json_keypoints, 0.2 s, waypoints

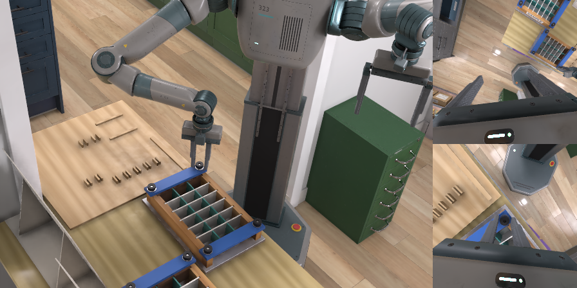R 387 -164 951, 0 0 -100, -13 99 0, 35. L 576 359 1454, 0 0 -100, 0 -100 0, 128. Base. Camera 1837 225 2320, -74 -17 -65, -28 96 7
{"right": {"points": [386.6, -164.0, 1071.2, 390.1, -191.3, 951.2, 383.0, -137.2, 951.1]}, "left": {"points": [576.4, 359.5, 1573.6, 576.2, 285.4, 1453.7, 576.1, 433.4, 1453.5]}, "base": [0.0, 0.0, 0.000]}

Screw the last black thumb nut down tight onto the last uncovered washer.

{"right": {"points": [386.5, -165.2, 1070.5, 379.2, -182.2, 950.5, 392.1, -146.9, 950.5]}, "left": {"points": [576.5, 359.4, 1573.7, 576.2, 285.2, 1453.8, 576.1, 433.2, 1453.6]}, "base": [0.0, -0.1, 0.000]}
